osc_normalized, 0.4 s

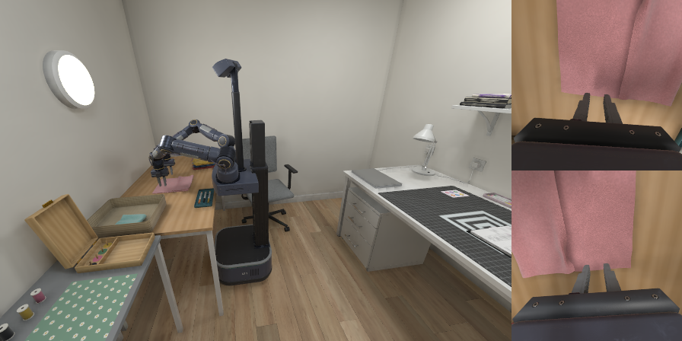R 561 -256 844, -1 0 -100, 100 2 -1, 25. L 555 -47 843, 0 0 -100, -100 -2 0, 25. Base. Camera 15 1358 1490, -10 -92 -39, -99 13 -3

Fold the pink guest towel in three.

[0.348, -0.048, -0.023, 0.000, 0.000, 0.000, 0.55, 0.341, 0.007, -0.014, 0.000, 0.000, 0.000, 0.55, 0.000, 0.000, 0.000]
